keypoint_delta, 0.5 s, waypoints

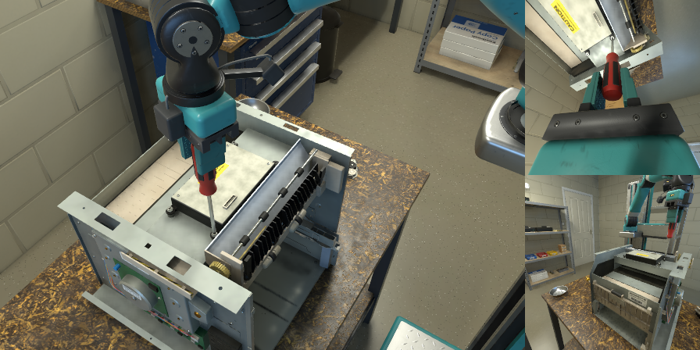R -78 446 451, 0 100 0, 63 0 -78, 27. Camera 941, 0 73 68, 100 0 0

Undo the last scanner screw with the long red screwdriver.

R500514499504500491497499510
